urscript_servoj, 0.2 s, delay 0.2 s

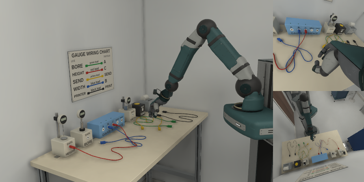R joints 42 32 121 -6 44, 470 -319 128, 33 27 -91, 24 -95 -19, 7, tips 18 31 107, 18 63 108, 6 44 74. Torso joints 699. Base. Camera 711 1155 626, -10 -97 -22, -99 11 -3
servoj([0.7264, 0.5501, 2.1182, -0.0990, 0.7616])
rq_move(237)
set_thumb([0.018, 0.031, 0.107])
set_index([0.018, 0.063, 0.108])
set_middle([0.006, 0.044, 0.074])
set_torso([0.699])
set_base([0.000, 0.000, 0.0000])

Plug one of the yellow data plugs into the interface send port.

servoj([0.7278, 0.5508, 2.1174, -0.0984, 0.7603])
set_thumb([0.018, 0.031, 0.106])
set_index([0.018, 0.063, 0.107])
set_base([0.080, -0.009, -0.2330])
